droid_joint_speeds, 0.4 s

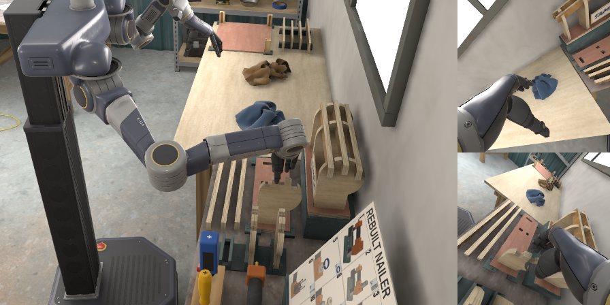R joints 50 77 -76 60 108 -83 -72, 553 -272 989, -1 1 -100, 19 98 1, 30, tips 15 24 124, 21 69 125, 4 69 125, -13 70 122, -28 71 109. L joints -104 -66 130 131 69 -107 34, 372 287 1104, 0 0 -100, -100 0 0, 96, tips 15 12 123, 21 -106 124, 4 -106 125, -13 -107 122, -28 -104 102. Torso joints 612. Base. Camera 290 -1307 1816, 10 81 -58, 99 -10 3

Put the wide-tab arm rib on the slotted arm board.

[0.58, 0.04, -0.06, 0.71, -0.26, 0.49, 1.11, 0.68, 0.000, 0.000, 0.000, 0.000, 0.000, 0.000, 0.000, 0.000, 0.000, 0.000, 0.000, 0.000, 0.000, 0.000, 0.000, 0.00, 0.01, -0.01, 0.00, -0.02, 0.01, -0.01, 0.00, 0.000, 0.000, 0.000, 0.000, 0.000, 0.000, 0.000, 0.000, 0.000, 0.000, 0.000, 0.000, 0.000, 0.000, 0.000, 0.003, 0.000, 0.000, 0.000]
